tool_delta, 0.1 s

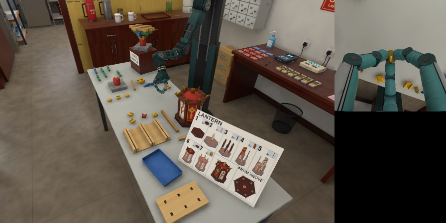R -17 790 1224, 0 100 0, -46 0 89, 12, tips 0 -13 151, 12 7 151, -13 7 151. Base. Camera 896, 1 62 78, 100 -2 0

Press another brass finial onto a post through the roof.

R464477465500499483488t500515492i480489488m521486485 B500500500
